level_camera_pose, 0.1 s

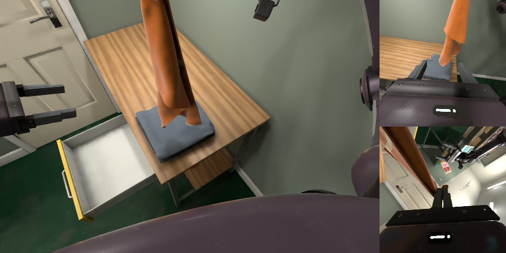R -44 136 356, -94 35 -5, -15 -52 -84, 3. L -288 329 280, 74 41 54, 59 0 -81, 80. Base. Head -14 57. Camera 1574, 0 84 54, 100 0 0
R489534339406535495485448416003 L428582320574541554559500419080 B500500500 E500500

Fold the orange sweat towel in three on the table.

R489534338408537489492455411003
